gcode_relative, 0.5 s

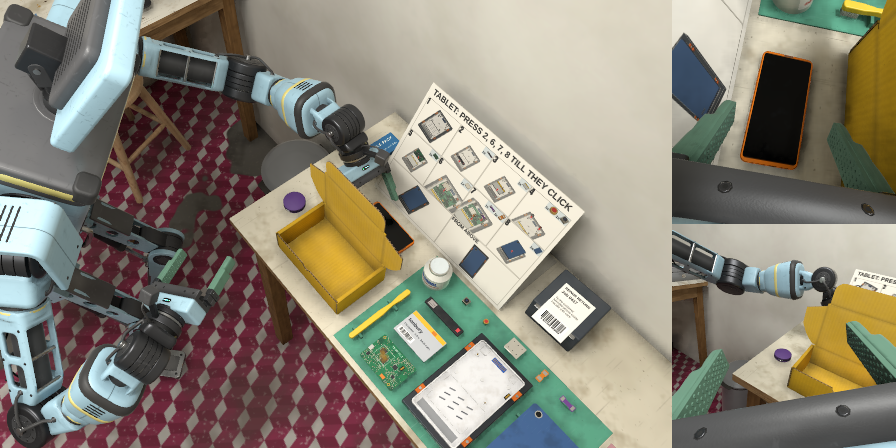R 382 -211 234, 32 95 -7, 88 -27 39, 110. L 706 35 69, 40 -46 -79, -77 -64 -2, 86. Base. Camera 669 -712 1261, -4 50 -86, 100 7 0

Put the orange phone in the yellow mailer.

T2 G91 G1 X7.0 Y-5.0 Z-17.4
